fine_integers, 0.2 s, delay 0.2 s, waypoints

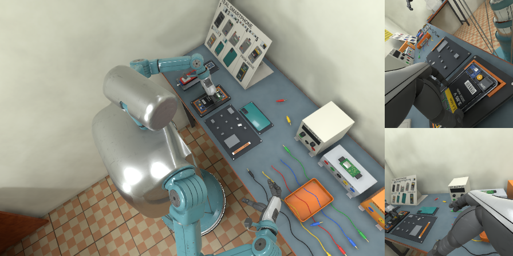R 268 -325 226, 0 82 -57, 100 0 0, 96, tips 15 -12 123, 21 106 124, 4 106 125. L 411 239 23, 3 0 -100, 1 100 0, 40, tips 15 -10 118, 15 -84 119, 7 -45 63. Base. Camera 98 -472 1224, 10 46 -88, 84 -52 -17
26766,-32502,22620,-16421,-16415,-8525,9600,1502,-1205,12306,2122,10564,12425,404,10632,12532,41093,23857,2264,86,31092,18,3990,1532,-956,11801,1464,-8401,11887,670,-4490,6297,0,0,0

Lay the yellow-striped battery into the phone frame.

26734,-32553,22615,-16421,-16416,-8525,9600,1500,-1198,12309,2123,10560,12426,403,10630,12534,41093,23857,3264,95,31096,24,4069,1528,-833,11818,1470,-8489,11832,669,-4361,7148,54,12,-2
